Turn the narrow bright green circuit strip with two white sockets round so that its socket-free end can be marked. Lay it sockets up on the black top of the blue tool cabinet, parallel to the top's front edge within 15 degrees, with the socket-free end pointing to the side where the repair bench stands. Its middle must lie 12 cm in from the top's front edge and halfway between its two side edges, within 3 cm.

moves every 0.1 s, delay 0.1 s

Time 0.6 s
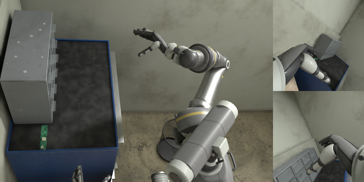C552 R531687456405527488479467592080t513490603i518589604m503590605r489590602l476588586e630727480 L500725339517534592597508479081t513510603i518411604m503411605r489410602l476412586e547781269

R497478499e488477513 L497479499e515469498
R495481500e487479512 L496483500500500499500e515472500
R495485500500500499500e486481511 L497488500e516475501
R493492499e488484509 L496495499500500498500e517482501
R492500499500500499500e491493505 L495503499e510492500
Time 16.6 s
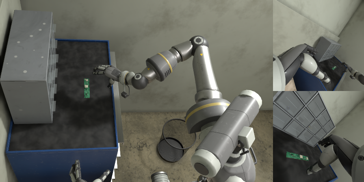C552 R499764468452583528424445534080t513490603i517586605m503590605r489590602l477587586e602714487 L498717338518534592598505479081t513510603i518411604m503411605r489410602l476412586e556767269

hold
hold
hold
hold
hold
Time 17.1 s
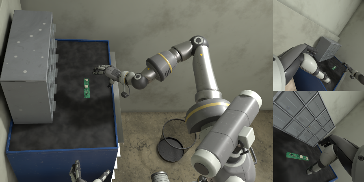C552 R499764468452583528424445534080t513490603i517586605m503590605r489590602l477587586e602714487 L498717338518534592598505479081t513510603i518411604m503411605r489410602l476412586e556767269

done
